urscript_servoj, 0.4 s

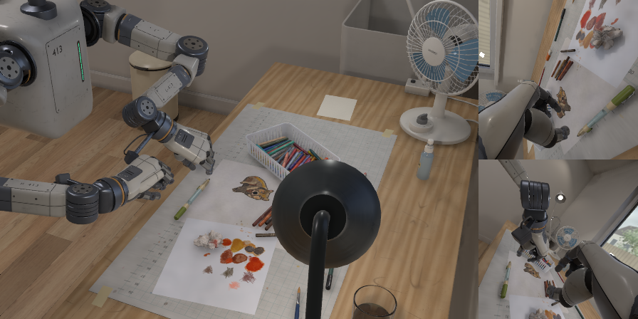R joints 32 69 -40 96 -30 54 91, 428 -164 168, 21 62 -75, 20 73 66, 16, tips 15 25 125, 15 68 125, 6 44 74, -10 40 66, -21 39 59. L joints 77 8 -97 101 37 -112 76, 428 28 91, 1 51 -86, -100 3 0, 15, tips 15 -25 125, 15 -68 126, 6 -44 74, -10 -40 66, -22 -39 60. Torso joints 512. Camera 960 -1075 925, -30 78 -55, 93 38 2
servoj([0.5532, 1.2027, -0.7054, 1.6698, -0.5172, 0.9386, 1.5855]) # right
rq_move(214) # right
set_thumb([0.015, 0.025, 0.125]) # right
set_index([0.015, 0.068, 0.125]) # right
set_middle([0.006, 0.044, 0.074]) # right
set_ring([-0.010, 0.040, 0.066]) # right
set_little([-0.021, 0.039, 0.059]) # right
servoj([1.3429, 0.1386, -1.6867, 1.7636, 0.6464, -1.9516, 1.3347]) # left
rq_move(214) # left
set_thumb([0.015, -0.025, 0.125]) # left
set_index([0.015, -0.068, 0.126]) # left
set_middle([0.006, -0.044, 0.074]) # left
set_ring([-0.010, -0.040, 0.066]) # left
set_little([-0.022, -0.039, 0.060]) # left
set_torso([0.512])

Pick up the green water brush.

servoj([0.5514, 1.2026, -0.7045, 1.6695, -0.5156, 0.9384, 1.5842]) # right
set_index([0.014, 0.068, 0.126]) # right
set_little([-0.021, 0.039, 0.060]) # right
servoj([1.3316, 0.1342, -1.6930, 1.7630, 0.6376, -1.9506, 1.3436]) # left
rq_move(213) # left
set_thumb([0.014, -0.025, 0.125]) # left
set_index([0.015, -0.069, 0.125]) # left
